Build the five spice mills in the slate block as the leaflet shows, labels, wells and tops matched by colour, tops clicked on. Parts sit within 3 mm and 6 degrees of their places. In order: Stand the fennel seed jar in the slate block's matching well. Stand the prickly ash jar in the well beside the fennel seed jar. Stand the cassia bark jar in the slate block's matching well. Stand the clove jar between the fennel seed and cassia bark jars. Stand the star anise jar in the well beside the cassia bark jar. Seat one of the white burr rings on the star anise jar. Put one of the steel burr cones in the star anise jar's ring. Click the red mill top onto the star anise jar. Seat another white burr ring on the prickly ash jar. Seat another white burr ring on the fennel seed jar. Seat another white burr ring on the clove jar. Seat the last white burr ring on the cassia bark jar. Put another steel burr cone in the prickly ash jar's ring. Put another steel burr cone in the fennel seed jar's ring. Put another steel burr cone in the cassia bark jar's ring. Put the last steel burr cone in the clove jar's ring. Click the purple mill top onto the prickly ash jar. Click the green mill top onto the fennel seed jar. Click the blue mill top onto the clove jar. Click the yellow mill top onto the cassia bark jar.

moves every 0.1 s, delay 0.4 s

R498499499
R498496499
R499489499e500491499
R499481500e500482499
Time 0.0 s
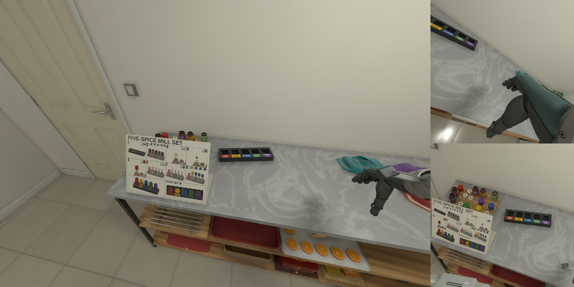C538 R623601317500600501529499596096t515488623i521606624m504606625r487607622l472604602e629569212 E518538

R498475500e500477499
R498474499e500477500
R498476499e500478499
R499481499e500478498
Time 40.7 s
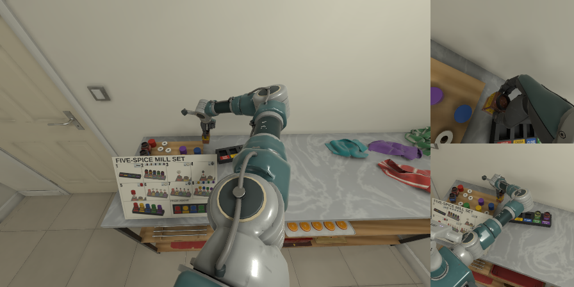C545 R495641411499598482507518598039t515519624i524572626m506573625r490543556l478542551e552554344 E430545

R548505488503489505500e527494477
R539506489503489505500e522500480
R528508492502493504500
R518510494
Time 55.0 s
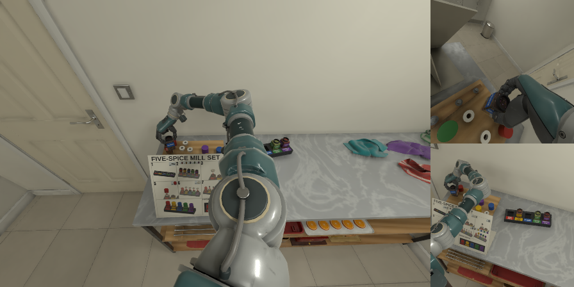C545 R441632389501600501408501460038t515518624i523572625m506572626r490542556l478541551e527561352 E430545

B475490501
B489495500
hold
hold
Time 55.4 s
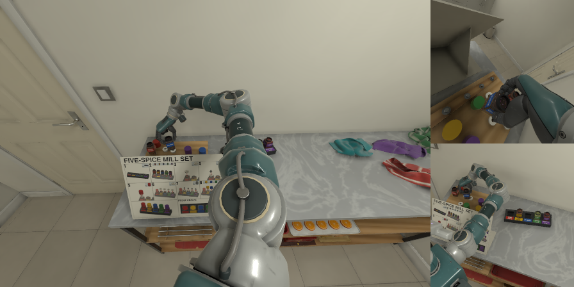C545 R439632389500600501408501460038t515518624i523572625m506572626r490542556l478541551e521561351 E430545

hold
hold
hold
hold
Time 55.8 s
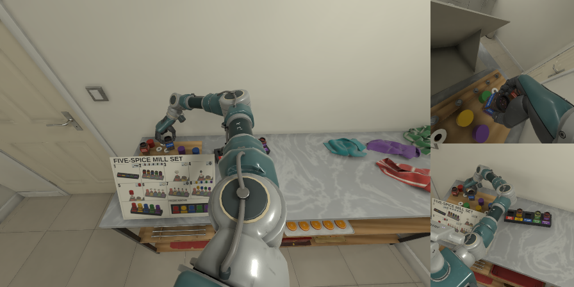C545 R439632389500600501408501460038t515518624i523572625m506572626r490542556l478541551e521561351 E430545

hold
hold
R510497499500507498500
R521494501501515497500
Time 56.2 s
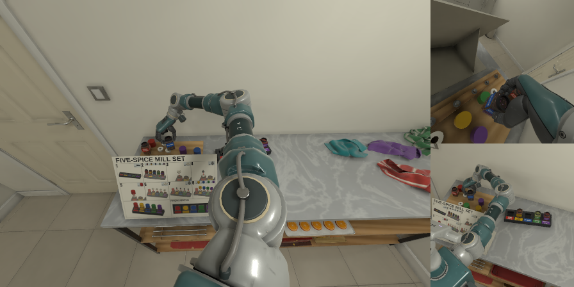C545 R440632389500600501408501460038t515518624i523572625m506572626r490542556l478541551e521561351 E430545

R527493503501518496500
R527493503501518495500
R526494502501519495500
R526494502501519495500
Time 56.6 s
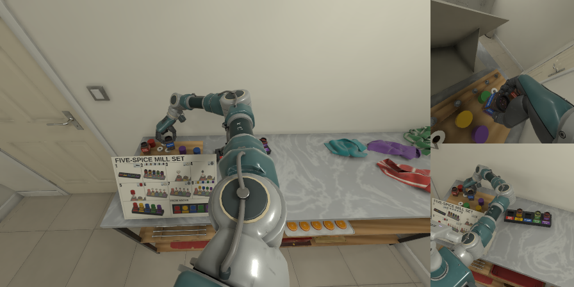C545 R443632389503600501406503467038t515518624i523572625m506572626r490542556l478541551e527560351 E430545

R527493503501519496500
R529493504501519496500
R530494503501519495500
R529494503501519495500
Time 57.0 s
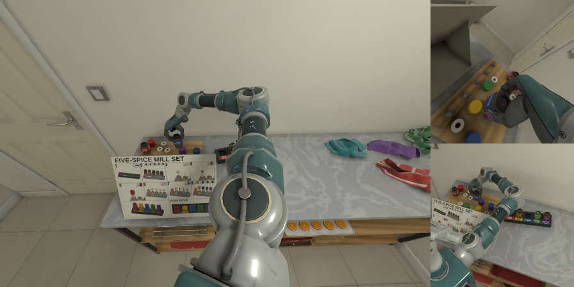C545 R454629391509600501401509494038t515518624i523572625m506572626r490542556l478541551e538557349 E430545

R528495503501519495500
R529496504501519495500t501523495i499489498r500501499l500501500
R528496504501519495500
R528495503501518495500
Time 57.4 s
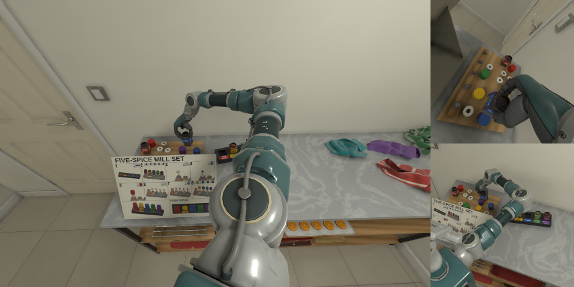C545 R466627394515599498404515522038t515518624i523572625m506572626r490542556l478541551e548554345 E430545

R528496503501518495500
R527497503501519495500e511499494
R526498503501519496500
R527498504501519496500
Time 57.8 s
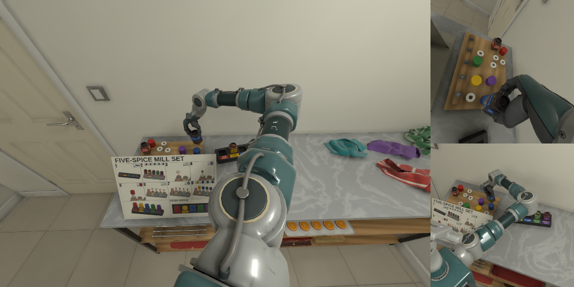C545 R479625396522597494417522550039t515519624i524572626m506572626r490543556l478542551e555552342 E430545

R534499505501518498500
R542500506501516501500
R550502506502514504500
R555503507502514507500e528496477
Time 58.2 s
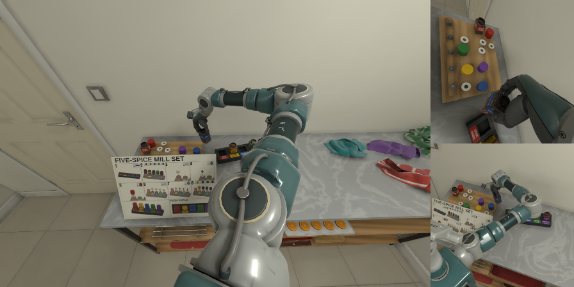C545 R490625398525596489433525569039t515519624i524572626m506572626r490543556l478542551e560551340 E430545

R557506507502514508500e527502477
R557508508502513508500
R556509507502512507500
R554511507502512506500
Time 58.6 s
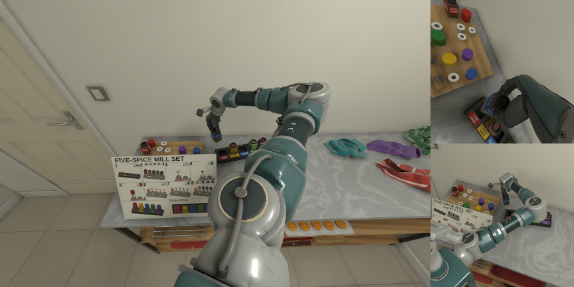C545 R508626401519597485450522584039t515519624i524572626m506572626r490543556l478542551e571548332 E430545

R545513506502511506500
R535517505502509505500
R520523502
R508528500
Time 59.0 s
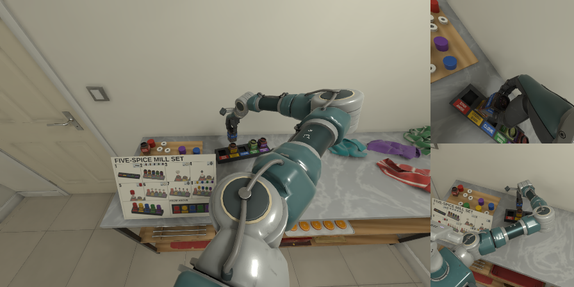C545 R535631406503599486467514593039t515519624i524572626m506572626r490543556l478542551e580549323 E430545

R500527500
R498522500e493516508
R498512498e497512503
Re498505502
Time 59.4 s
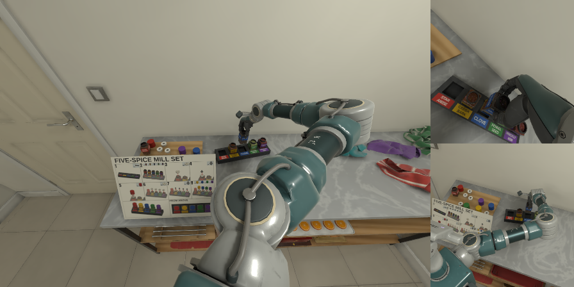C544 R545639408497599487474512596039t515519624i524572626m506572626r490543556l478542551e581554322 E430545

hold
R499498499
hold
R499499499
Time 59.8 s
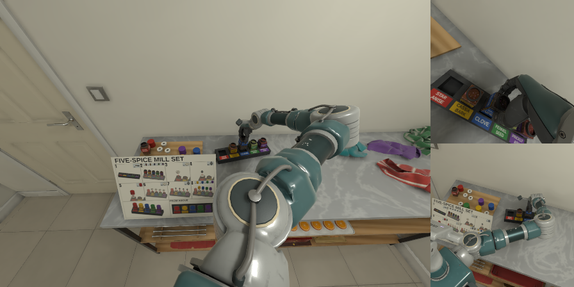C545 R545647408497599487474512596039t515519624i524572626m506572626r490543556l478542551e580557322 E430545

R501499497501501501500
R504500496501501502500
R503502497
R500505498500500501500
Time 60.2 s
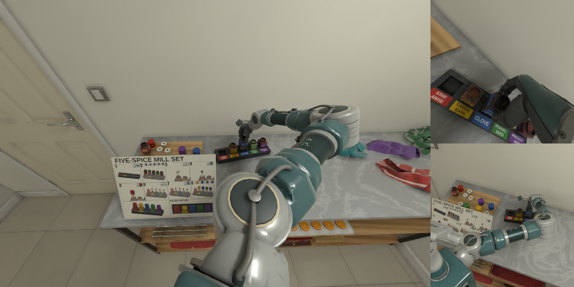C545 R545647408497599487474512596039t515519624i524572626m506572626r490543556l478542551e580557323 E430545

R498506499
R499506499
R500503500
R501500502
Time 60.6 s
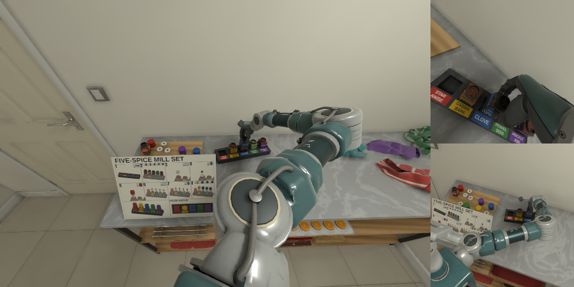C544 R546649408495599488475510596039t515519624i524572626m506572626r490543555l478542551e581559322 E430545

R501499503
R501500503
R501501501501500499500
R499503499502500498500
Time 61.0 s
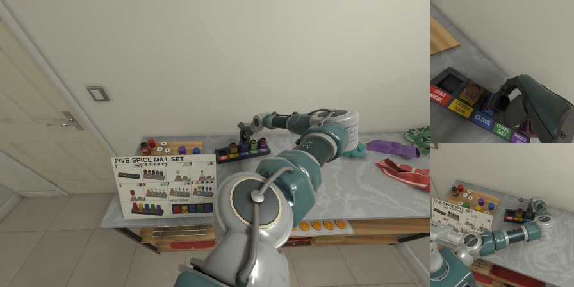C545 R547651408495599488475510596039t515519624i524572626m506572626r490543556l478542551e580560322 E430545

R498505497504501497500
R497506496506501496500
R497507494507500495500
R495508493507500496500
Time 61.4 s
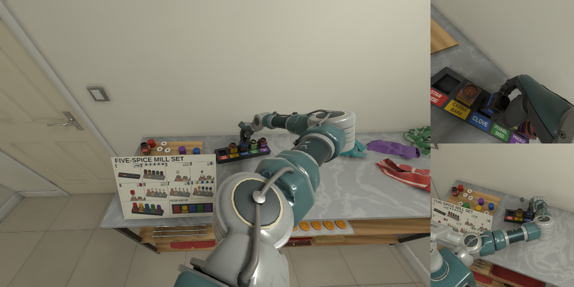C544 R548651409495599489475510596038t515518624i524572626m506572626r490543555l478542551e580560323 E430545

R495508493506500497500
R497507494504500498500e501508499
R498504496e499505501
R498502498501500499500e497501503
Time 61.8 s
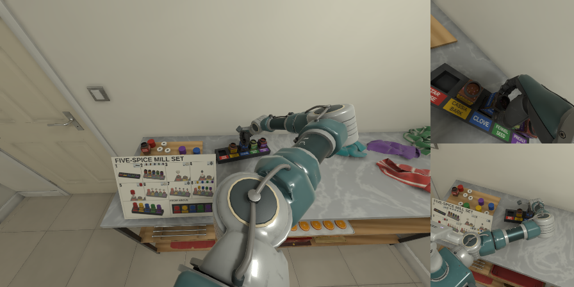C544 R547654408501600497475503597038t515518624i524572626m507572626r490543555l478542551e579556324 E430545

R499501498
R499501498
hold
hold
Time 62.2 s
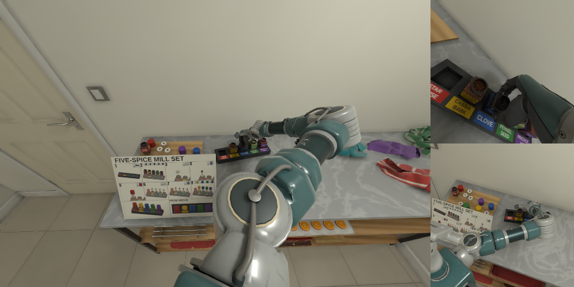C545 R546657407503600501475499597038t515518624i524572626m507572626r490543556l478542551e580558323 E430545

R500500499500500500500t500512498i500495499m500494498
Rt500501500i500499500m500499500
Rt500499500i500501500m500501500
R499499498t500499500i500502500m500502500
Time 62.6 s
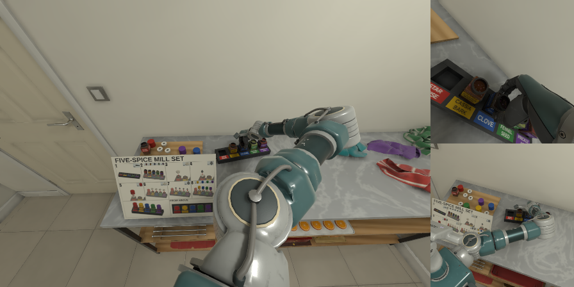C544 R546657407503600502475499597038t515518624i524572626m507572626r490543556l478542551e580558323 E430545

R499499498t500499500i500502500m500502500
R499497498t500498500i500503500m500503500
R498488498t500493500i499508500m500509500r500498504l501498502
R496478498t500495500r500499503l500499503
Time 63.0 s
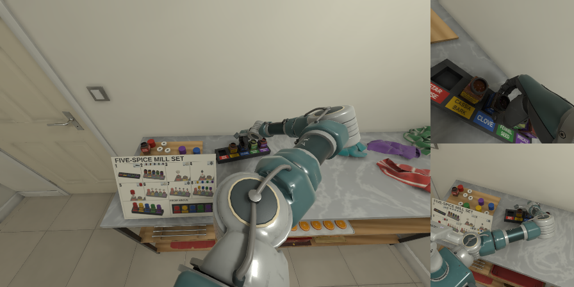C544 R546657407503600502475499597043t516516625i524574626m507574626r490543555l478542551e580558323 E430545

R489472498500499500500m500504499r500498506l501498505
R481473499500496500500r500500504l500499504
R473482499499490500500r500499503l500500502
R468491499499485500500t500501500r500500502l500500502e488491513
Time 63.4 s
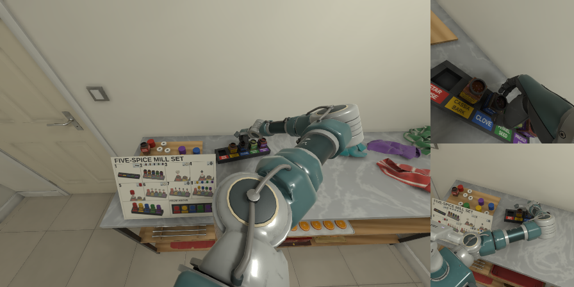C545 R546652406503600502475499597055t516511625i523581626m507582626r490542558l478541553e581555322 E430545

R461496499500482500500r500500502
R457496499500481500500r500500502
R455496499499482500500r500500502l501500501
R454496499499482501500
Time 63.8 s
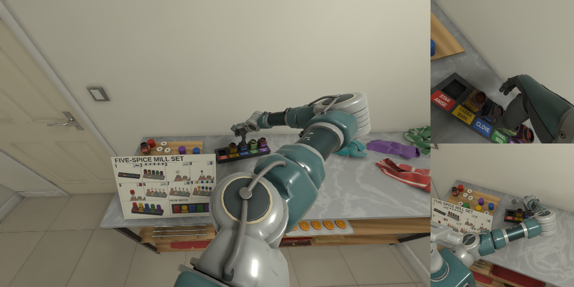C544 R536644407503600502463499593056t516511625i523582626m507582625r490541563l478540557e579549324 E430545

R454496499500482501500r500500501l500500501
R457497499500482500500
R462498499500481500500
R468498499500481500500
